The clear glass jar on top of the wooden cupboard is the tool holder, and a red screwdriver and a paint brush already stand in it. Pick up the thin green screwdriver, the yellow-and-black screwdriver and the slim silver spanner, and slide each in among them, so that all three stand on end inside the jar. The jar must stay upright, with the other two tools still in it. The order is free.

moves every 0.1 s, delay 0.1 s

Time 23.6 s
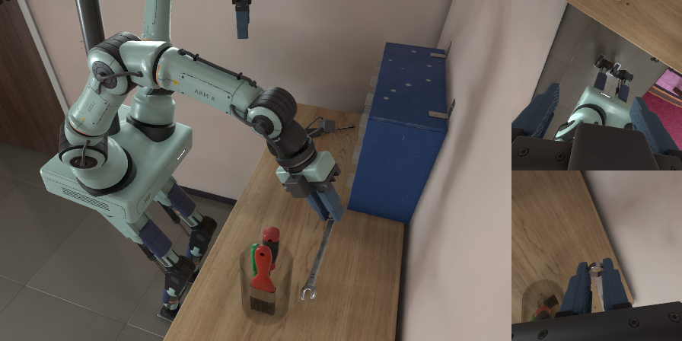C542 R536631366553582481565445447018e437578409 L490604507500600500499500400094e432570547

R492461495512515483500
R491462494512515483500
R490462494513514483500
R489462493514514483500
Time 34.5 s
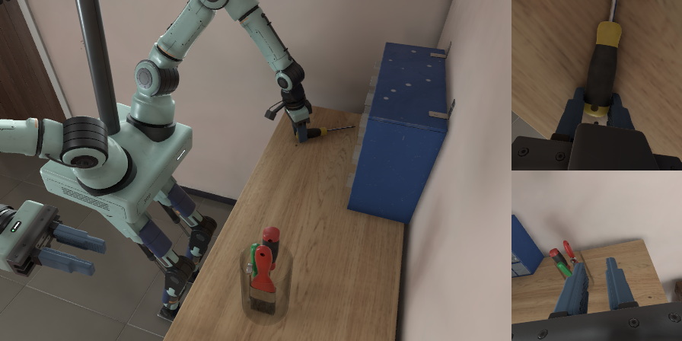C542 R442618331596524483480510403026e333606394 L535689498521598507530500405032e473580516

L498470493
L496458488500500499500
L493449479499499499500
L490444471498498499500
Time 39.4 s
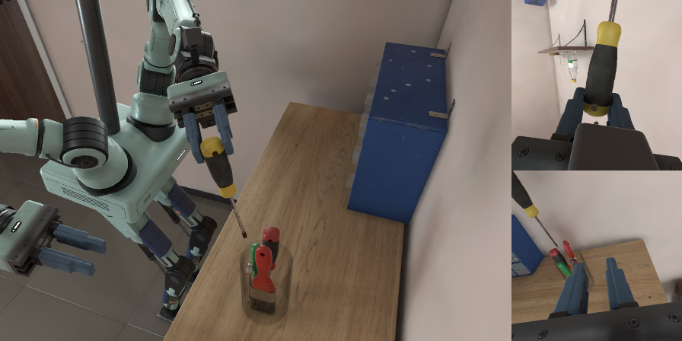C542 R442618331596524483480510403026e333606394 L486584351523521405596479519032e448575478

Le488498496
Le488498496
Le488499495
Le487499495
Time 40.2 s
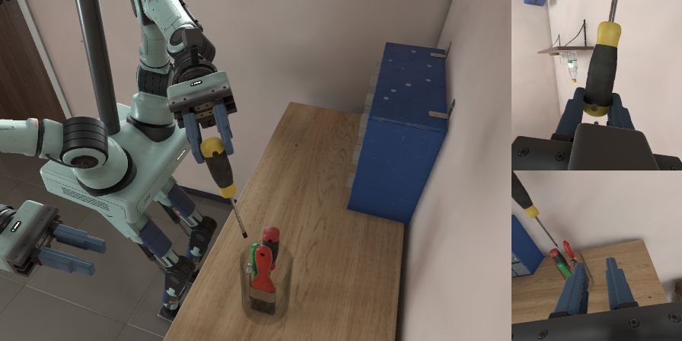C542 R442618331596524483480510403026e333606394 L486584351524521405596478519032e440574475

L490508501496486495500
L489514502496483493500
L493522502496485494500
L500529502498489496500
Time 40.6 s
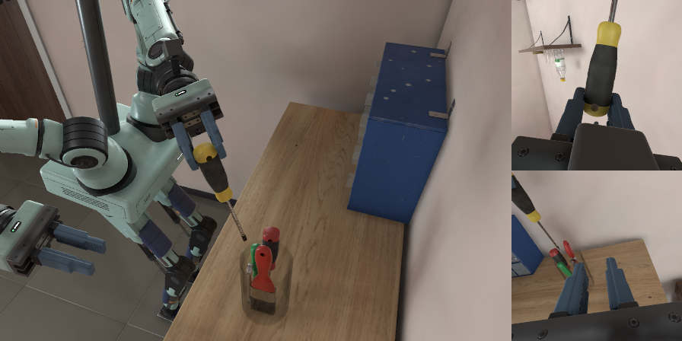C542 R442618331596524483480510403026e333606394 L483589352541515410589473536032e434573475

L507536501
L511539500499498499500
L512541499
L512540499
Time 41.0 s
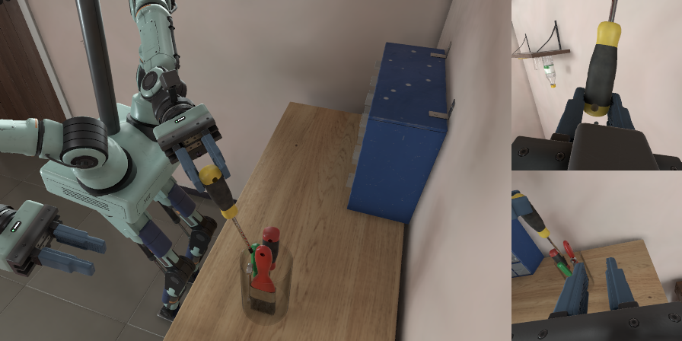C542 R442618331596524483480510403026e333606394 L485601352546513412587472541032e441575474

L511538499
L511537499
L510535499
L510533499
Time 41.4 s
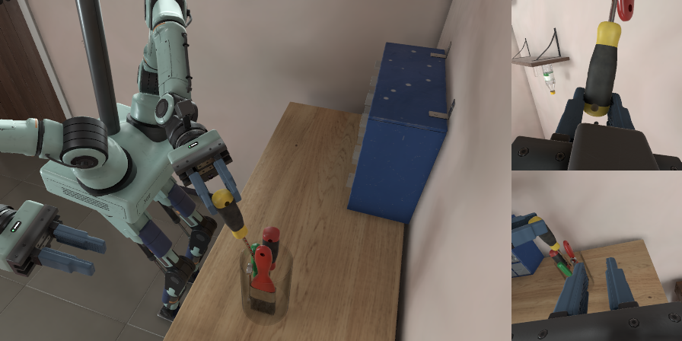C542 R442618331596524483480510403026e333606394 L489612351545513412587472541032e447578473

L510531500
L510531500
L510530500
L509529499
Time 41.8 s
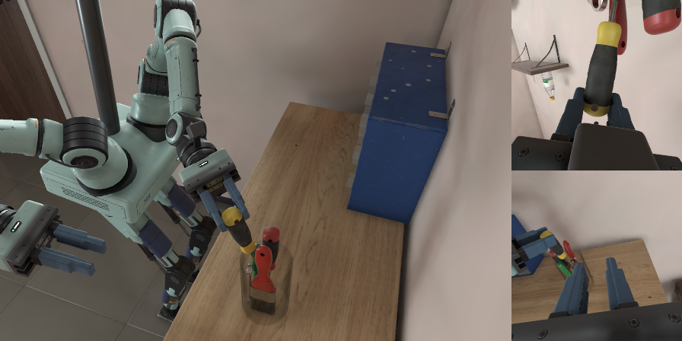C542 R442618331596524483480510403026e333606394 L492622351545513412587472541032e453582470

L509528499e509512491
L508527499
L508526500
L507524500
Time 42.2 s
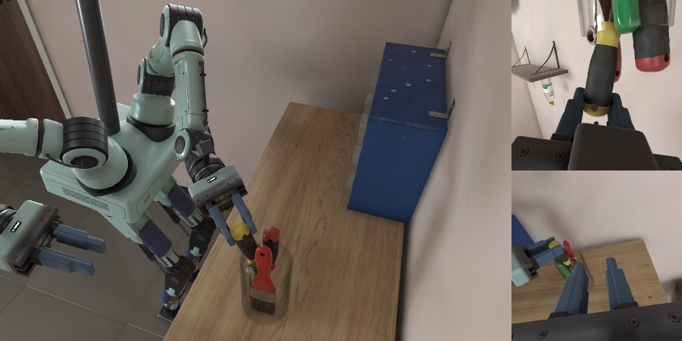C542 R442618331596524483480510403026e333606394 L495631351545513412587472541032e456586468

L506521500
L506517500
L504514500
L504510500
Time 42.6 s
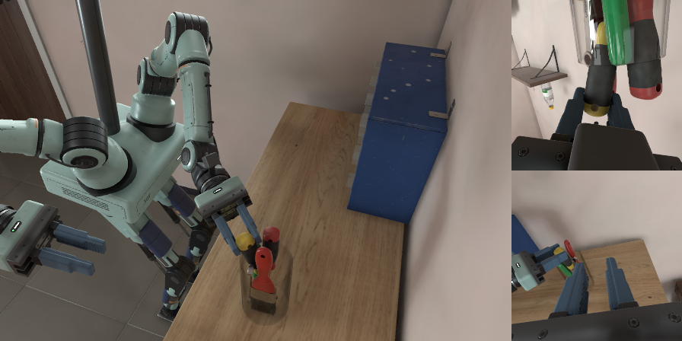C542 R442618331596524483480510403026e333606394 L497638351545513412587472541032e459590466

L502506500
hold
hold
L500501500500500500510
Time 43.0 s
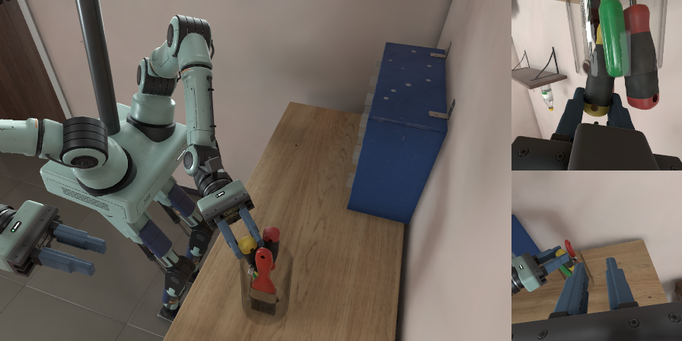C542 R442618331596524483480510403026e333606394 L498640351545513412587472541032e460591465

L500501500500500500508
hold
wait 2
L498495501
L496489503
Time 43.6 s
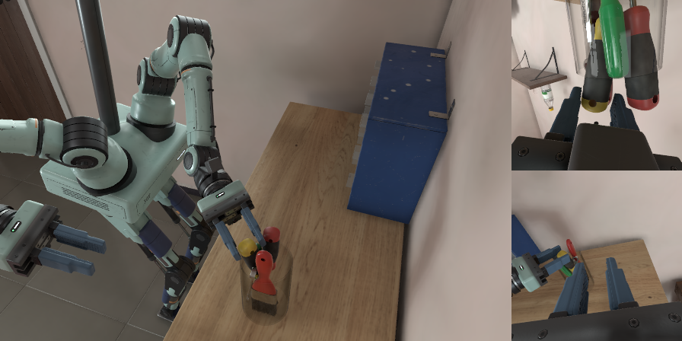C542 R442618331596524483480510403026e333606394 L498640351545513412587472541040e461592465

L490480509
L485473517500500500540
L480469526500500500540
L478470533500500500540e484468532
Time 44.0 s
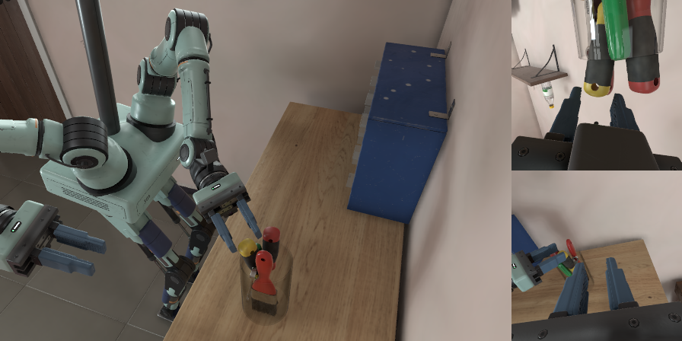C542 R442618331596524483480510403026e333606394 L495635353545513412587472541046e459588468

L476474537500500500517
L477478539
L478483537
L481487533
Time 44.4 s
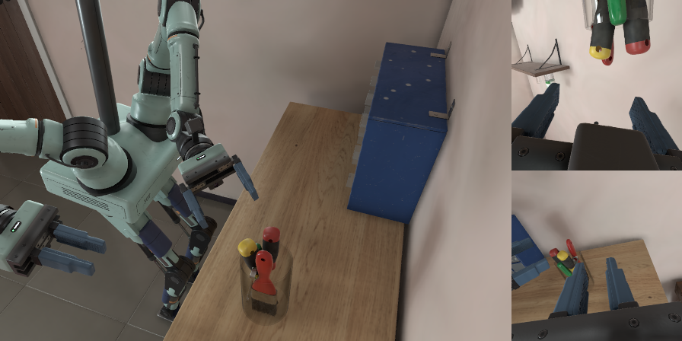C542 R442618331596524483480510403026e333606394 L487625366545513412587472541094e453576482

L487492523
L493496513
hold
hold
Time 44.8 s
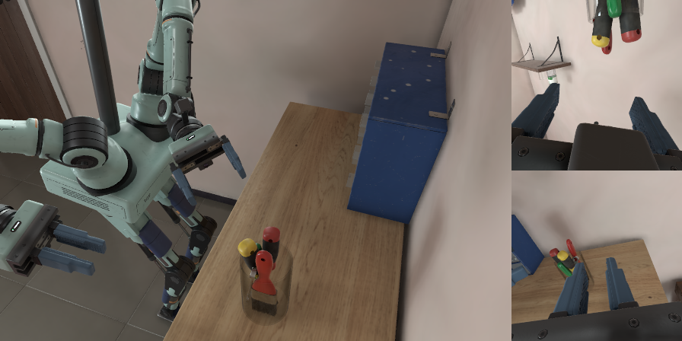C542 R442618332596524483480510403026e333606394 L482623373545513412587472541094e452573487

hold
hold
hold
hold
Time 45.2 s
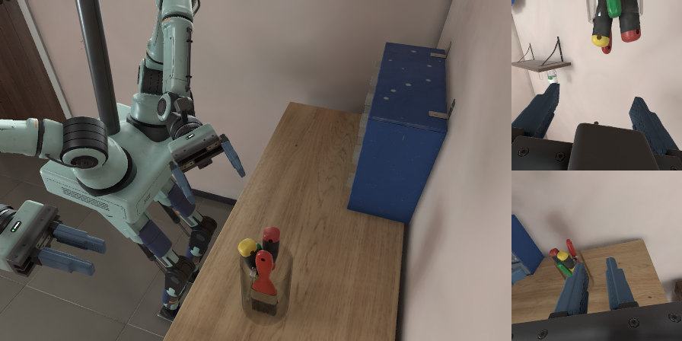C542 R442618331596524483480510403026e333606394 L482622374545513412587472541094e452573487

hold
hold
hold
hold
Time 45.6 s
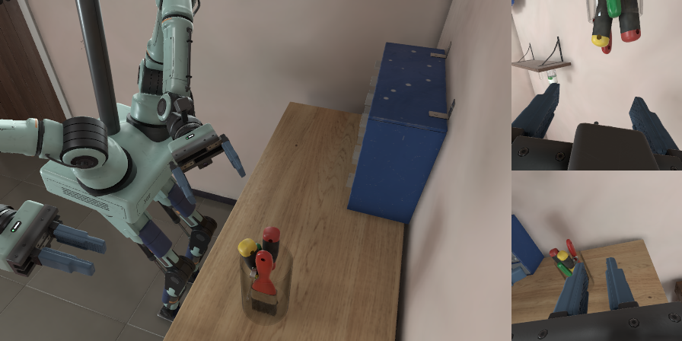C542 R442618331596524483480510403026e333606394 L482622374545513412587472541094e452573487

done
